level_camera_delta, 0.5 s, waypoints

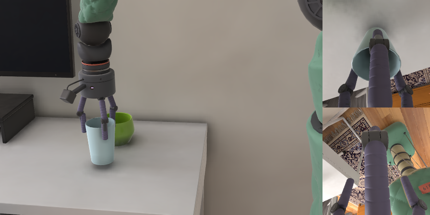R 441 238 1005, 0 100 0, 99 0 -15, 102. L -155 418 995, 0 100 0, 99 0 -15, 68. Camera 517, -1 34 94, 100 2 0

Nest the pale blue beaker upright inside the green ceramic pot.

R500500500 L508424558500500500495
